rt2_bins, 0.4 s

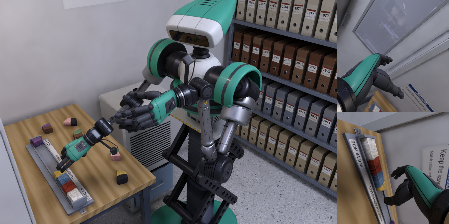R 557 -219 99, 28 -56 -77, 94 34 10, 68, tips 15 5 125, 24 88 126, 6 89 126, -10 40 66, -21 39 59. L 492 173 519, 61 -78 -12, -78 -62 8, 96, tips 15 12 123, 21 -106 124, 4 -106 125, -13 -107 122, -28 -104 102. Base. Camera 878 802 924, -56 -66 -51, -76 65 -1

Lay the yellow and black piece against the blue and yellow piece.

0 108 139 127 126 127 186 75 128 128 128 128 128 128 128 128 128 128 128 128 128 128 128 128 128 128 128 128 128 0 128 128 128 128 128 128 128 128 128 128 128 128 128 128 128 128 128 128
